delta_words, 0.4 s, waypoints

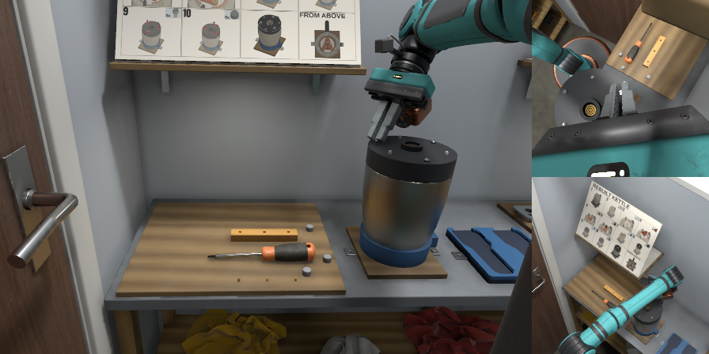R 213 209 680, -41 82 -40, -70 0 71, 8. Base. Camera 451, 1 41 91, 100 -3 0

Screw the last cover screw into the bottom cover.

R left 1 near 1 cw 16 close 8 B500500500
